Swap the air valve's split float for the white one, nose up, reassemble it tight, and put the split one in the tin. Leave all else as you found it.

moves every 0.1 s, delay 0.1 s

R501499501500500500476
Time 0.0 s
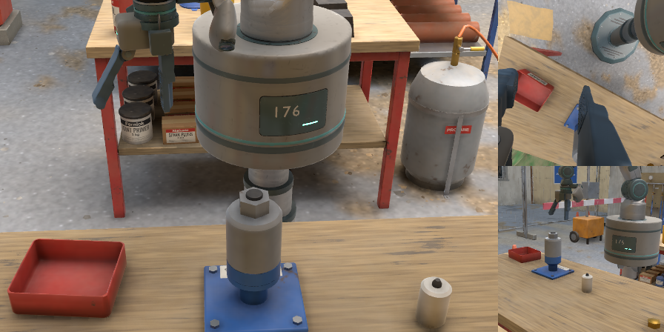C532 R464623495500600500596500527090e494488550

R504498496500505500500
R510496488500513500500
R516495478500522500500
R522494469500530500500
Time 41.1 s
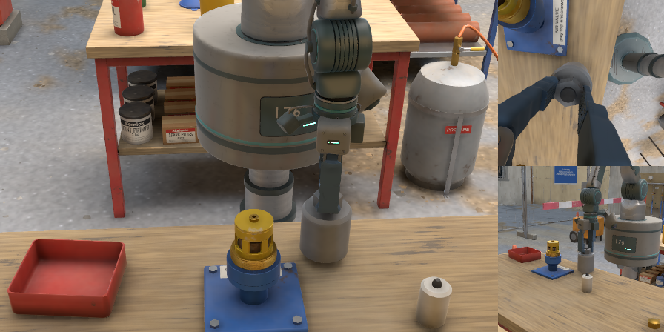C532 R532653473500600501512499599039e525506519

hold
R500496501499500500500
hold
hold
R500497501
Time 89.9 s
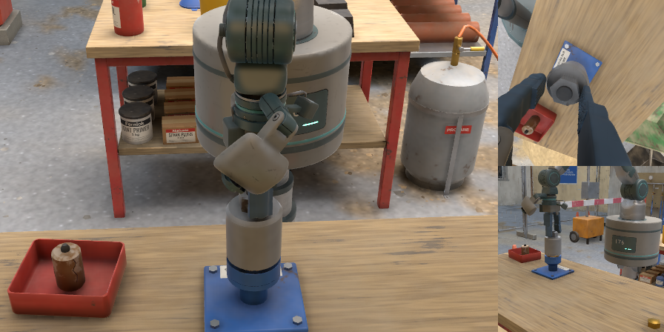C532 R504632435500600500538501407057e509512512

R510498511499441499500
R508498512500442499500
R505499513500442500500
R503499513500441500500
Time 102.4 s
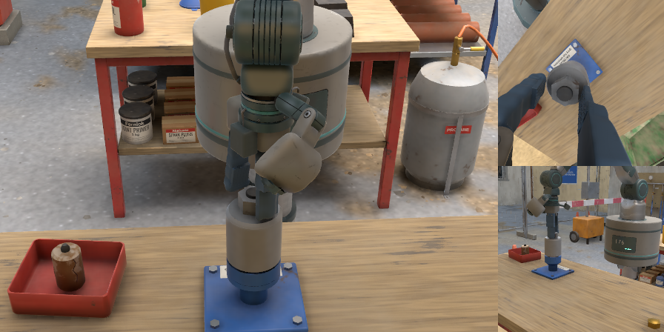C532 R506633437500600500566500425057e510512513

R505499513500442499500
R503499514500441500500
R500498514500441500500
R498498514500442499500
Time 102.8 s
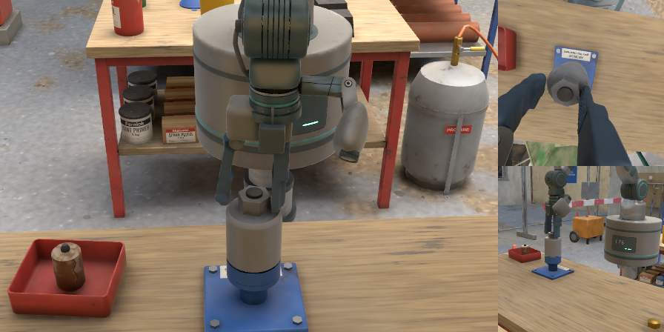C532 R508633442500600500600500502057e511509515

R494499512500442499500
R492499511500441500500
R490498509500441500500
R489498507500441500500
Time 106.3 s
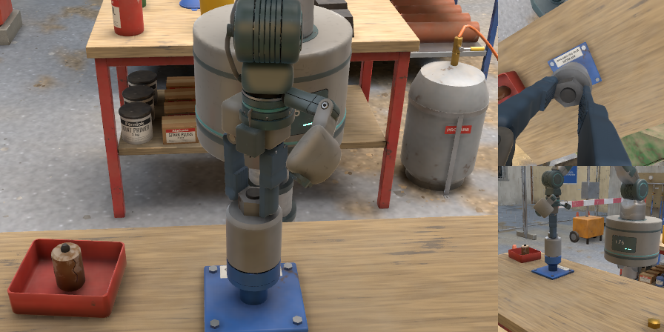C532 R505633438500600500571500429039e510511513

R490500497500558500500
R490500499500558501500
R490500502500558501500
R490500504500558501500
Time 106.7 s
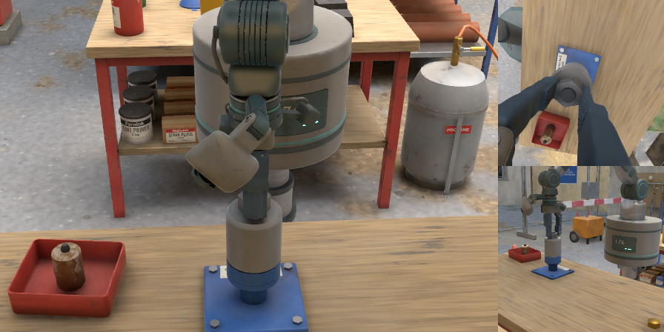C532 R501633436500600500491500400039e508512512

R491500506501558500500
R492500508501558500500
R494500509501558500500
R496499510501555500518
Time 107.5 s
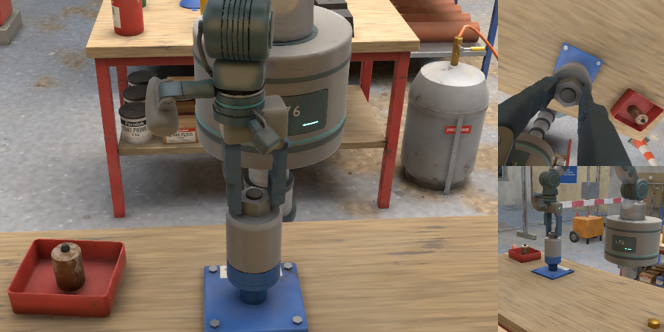C532 R497633440500600499402500481039e505510515

hold
hold
R501498502500500500500
R501498501500496500500
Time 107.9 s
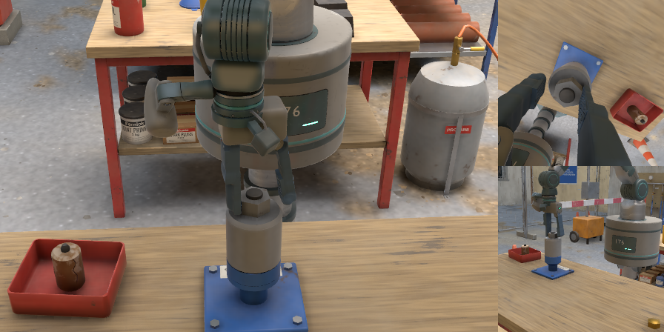C532 R496633440500600500402500481057e505510514

R500498496500476500500
R500498491500454500500
R503499490499443500500
R508498492499441500500
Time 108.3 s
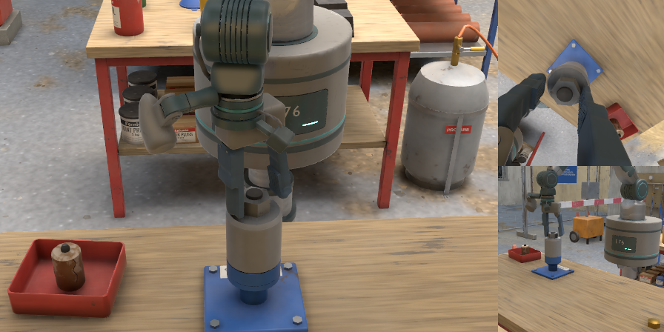C532 R496633437500600500420500440057e505512513

R512498495499441500500
R513498497499441500500
R514499499500442500500
R514499502500442500500
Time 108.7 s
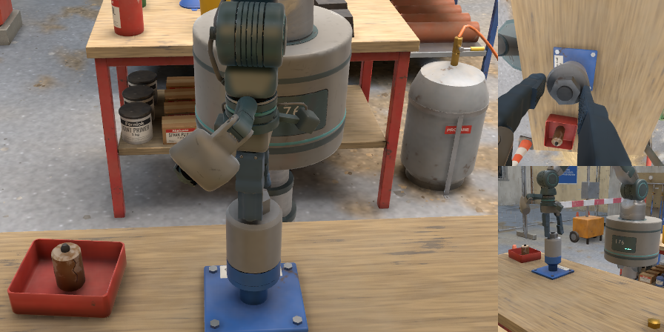C532 R501633435500600500495500400057e507513512

R513499505499441499500
R511498508499441499500
R510498510500442500500
R508498512500442500500
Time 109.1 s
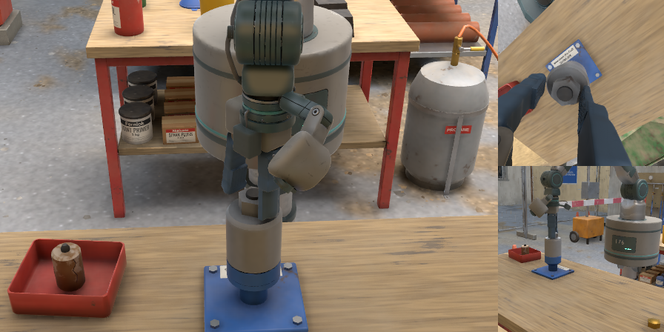C532 R506633437500600500573500432057e510512513

R505498513500441500500
R503498514500441499500
R500499514500441499500
R497499514500442500500
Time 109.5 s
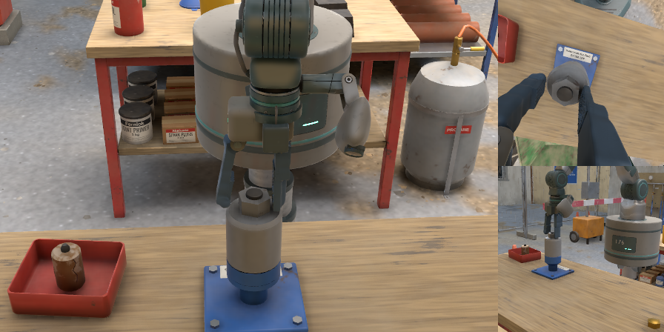C532 R508633442500600500599500513057e511509515

R494498513500442500500
R493498511500441500500
R490499509500441500500
R489499506500441500500
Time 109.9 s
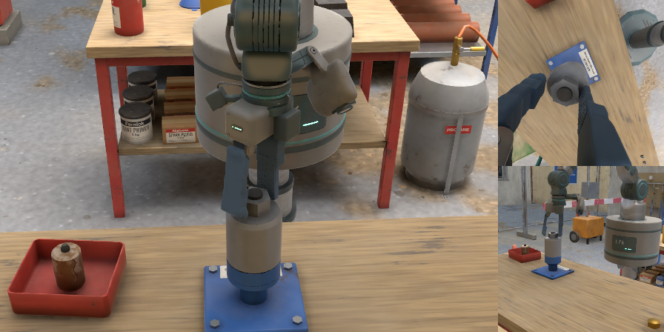C532 R505633447500600500554500584057e510506518

R488499504500442500500
R488499502500442500500
R488499499500441501500
R490499496500445501497
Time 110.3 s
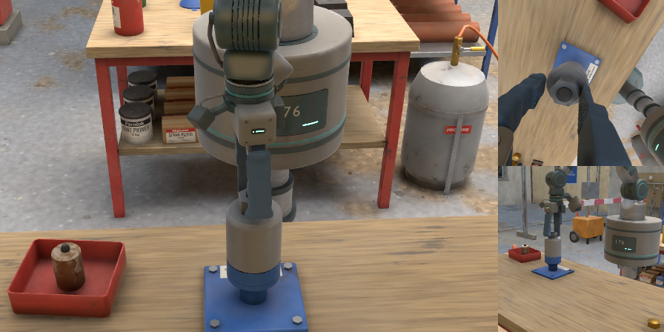C532 R499633448501600500471500596057e507506519

R496499495500465500500
R501499496500487500460
R503499499499499501460
R502498500499501501460
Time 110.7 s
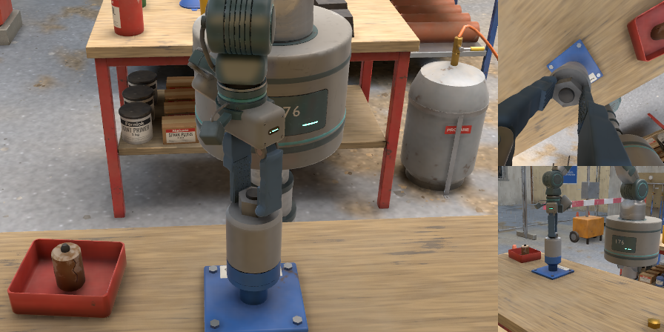C532 R498633445500600500434500575039e506508517

R501498502500500500490
R501498502500500500490
R501498502500500500490
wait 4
R504499504500525500500
R508499506500550500500
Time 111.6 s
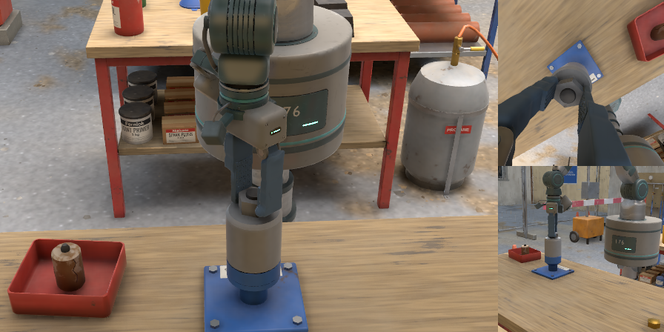C532 R498633445500600500434500575039e506508517

R510499504500559500500
R511499502500559500500
R511499500500559500500
R510499497500559500500
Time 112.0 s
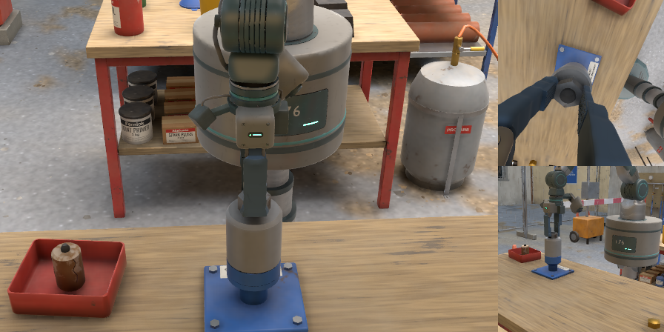C532 R502633446500600500508500600039e508507518

R509499495500559500500
R508499493500559499500
R506499492500559499500
R504499491500559500500
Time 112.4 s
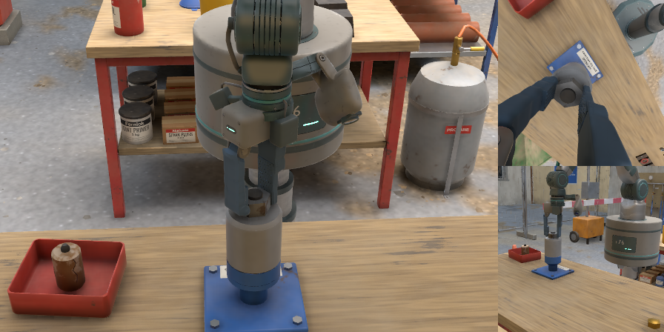C532 R505634444500600500582500557039e510508516

R501499490500559500500
R499499490500559500500
R496499491499559500500
R494500492499559500500
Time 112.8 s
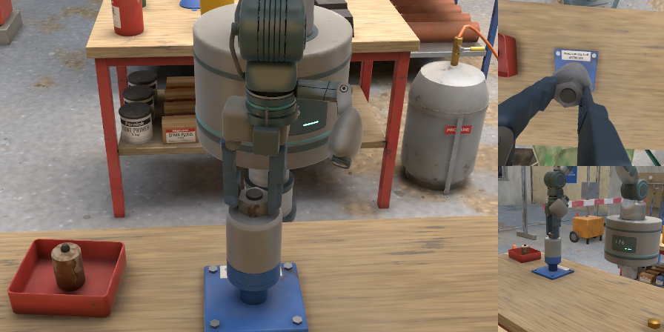C532 R506634440500600501596500472039e510510514

R492500493499559500500
R491500495500557500500
R492500497500548500500
R493499499500537501500
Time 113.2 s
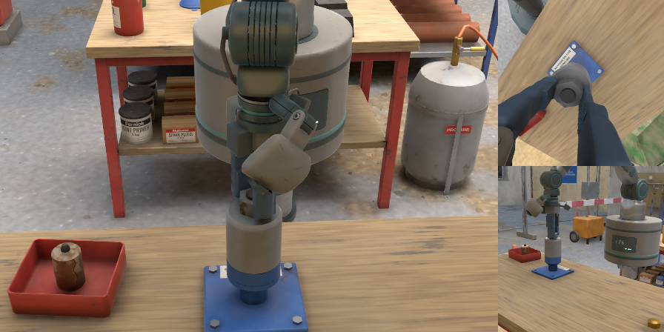C532 R504634437501600500540500408039e509512512

R494499500500528501500
R495499501500523501500
R496499501500519501500
R496499502500517501500
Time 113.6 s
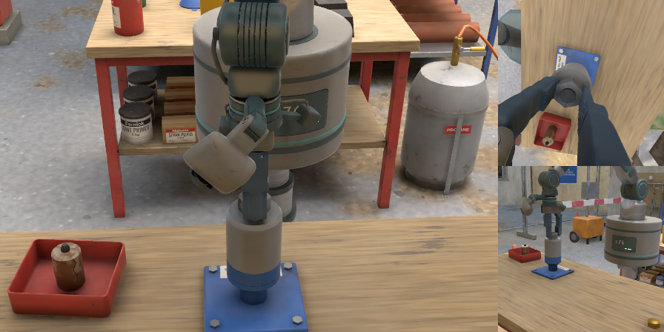C532 R501634436501600500495500400039e508512512

R496499502500516501500
R496499502500515501500
R497499502500515501500
R497499502500514501500
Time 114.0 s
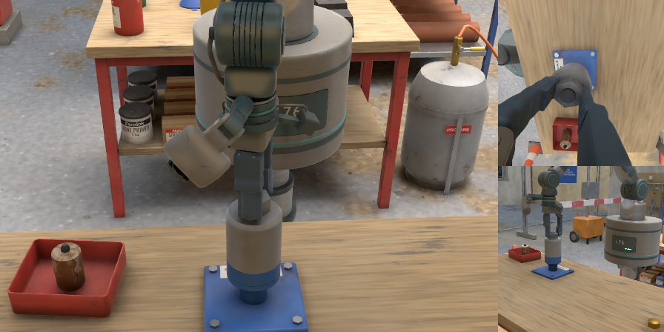C532 R500634437501600500472500404039e507512512

R497499502500511501500
R498499502500508500500
R501499501500498500500
R502499501
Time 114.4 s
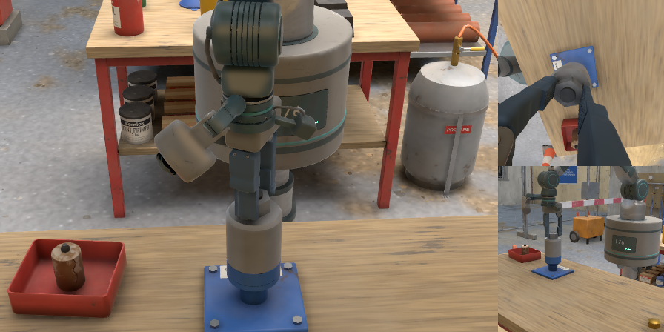C532 R499634437500600500459500409041e507512512

hold
hold
hold
R501499501500500500526
hold
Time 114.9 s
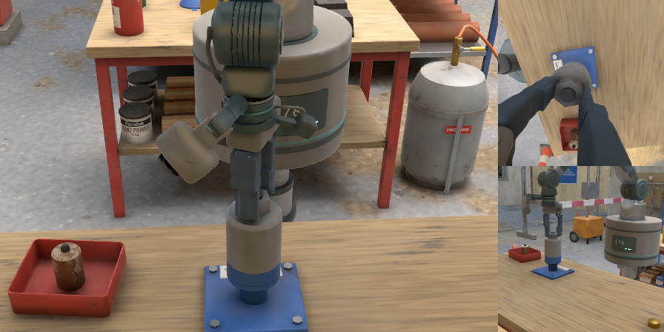C532 R500634437500600500463500407040e507512512

hold
hold
R500492501500500500524
R499480499
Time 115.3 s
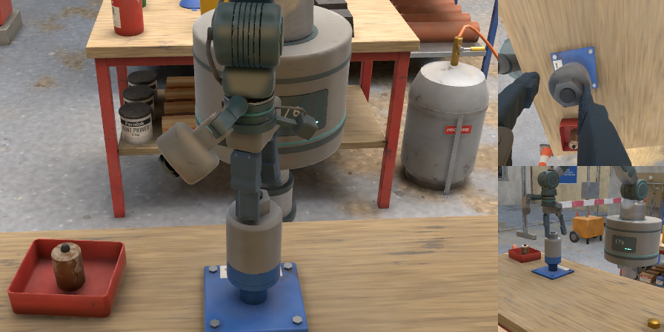C532 R500634437500600500463500407070e507512512

R500468500
R501459504
R502456513
R503459522
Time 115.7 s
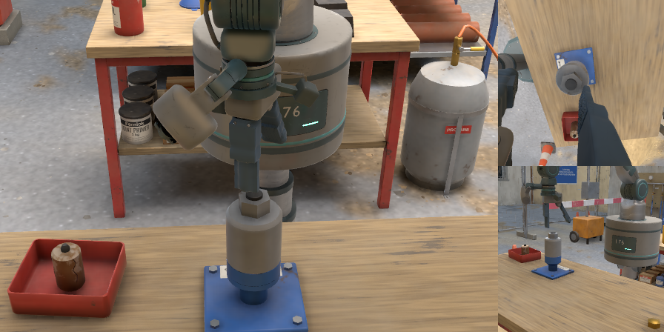C532 R499620437500600500463500407090e507507517

R503466525
R503474521
R502484514
R501492506
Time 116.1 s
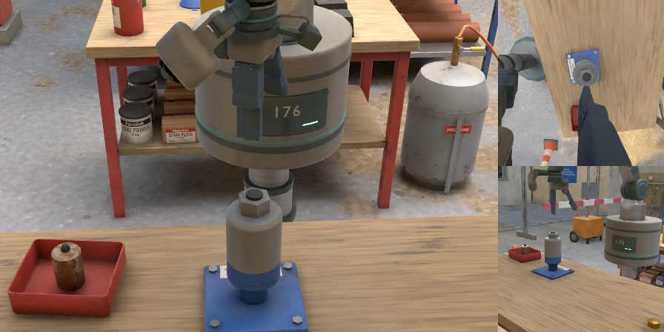C532 R500607446500600499463499407090e508498529

hold
hold
R501499502
hold
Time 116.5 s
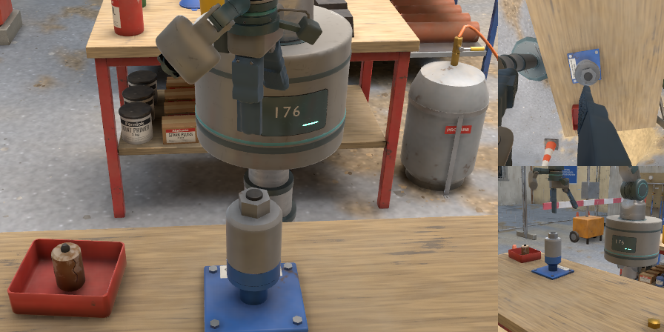C532 R500606447500600500463500407090e508497530

hold
R502499502
hold
hold
hold
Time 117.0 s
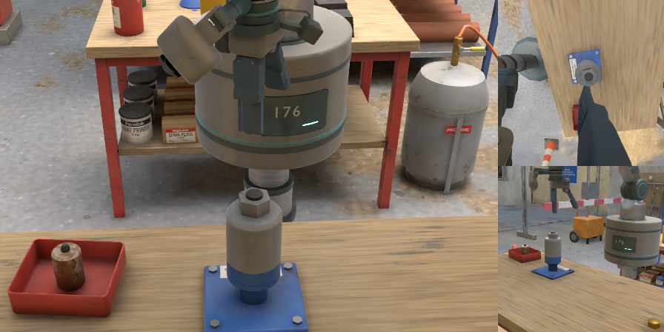C532 R501606447500600500463500407090e509497530

hold
hold
hold
hold
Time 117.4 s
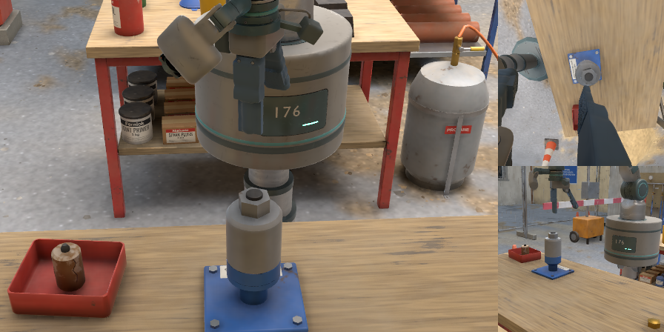C532 R501606447500600500463500407090e509497530

hold
hold
hold
hold
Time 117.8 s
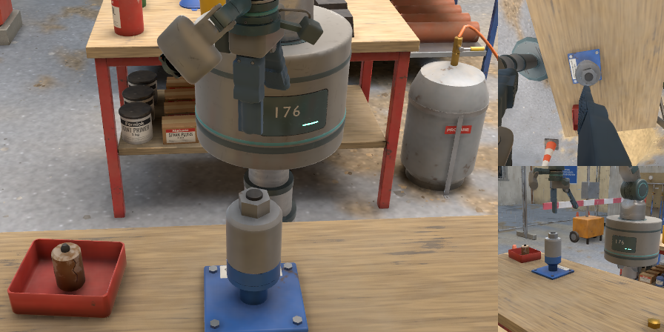C532 R501606447500600500463500407090e509497530

done
